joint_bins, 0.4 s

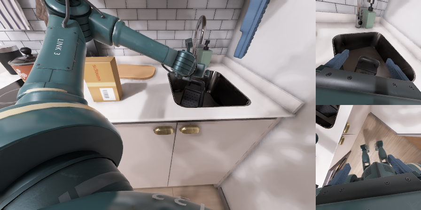R joints 152 8 -99 82 -29 99 -106, 287 27 289, 0 0 -100, 0 -100 0, 110. L joints -43 133 39 116 -138 57 -79, 586 284 106, 87 19 -46, 23 -97 1, 110. Torso joints 348. Camera 92 58 325, 58 53 -63, 67 -74 0

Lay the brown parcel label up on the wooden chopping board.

128 128 128 128 128 128 128 255 142 133 133 132 165 177 147 255 128
